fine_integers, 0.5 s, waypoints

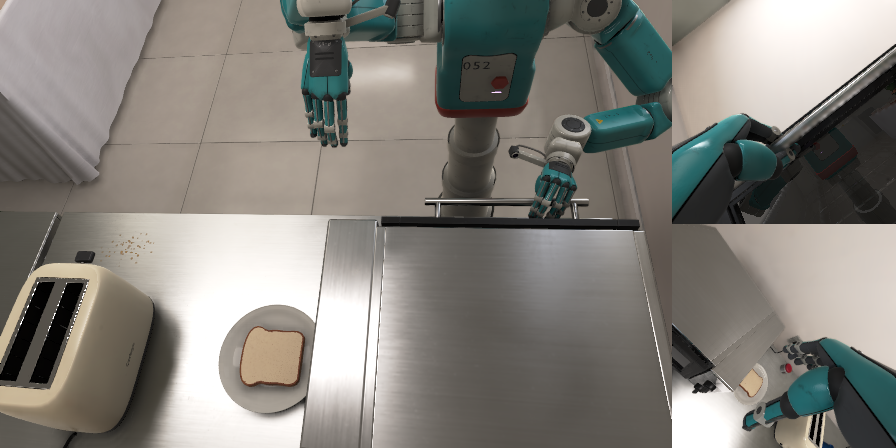R 381 -198 1367, 0 0 -100, 100 0 0, 63, tips 10 -8 81, 14 69 82, 3 70 83, -8 70 80, -19 69 68. L 374 57 1129, 83 -37 -42, -45 2 -89, 0, tips 10 -32 79, 14 -32 82, 4 -31 81, -8 -29 81, -19 -32 73. Camera 777 -95 1814, -48 -18 -86, -10 98 -15
38050,-19850,136656,-22189,-22185,50,6340,982,-761,8133,1394,6941,8211,259,6984,8273,-829,7005,8029,-1858,6864,6762,37447,5734,112873,-14016,18114,-12879,0,1009,-3205,7946,1442,-3211,8214,408,-3083,8123,-826,-2860,8059,-1936,-3182,7294

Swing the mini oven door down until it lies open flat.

37649,-19887,136656,-22204,-22204,13,6340,982,-761,8133,1394,6940,8211,259,6983,8273,-830,7005,8029,-1858,6863,6762,29380,5903,109873,-13418,17495,-13367,0,1352,-4871,6958,1212,-1961,7596,363,-2595,7811,-825,-2852,8058,-2030,-2993,7240
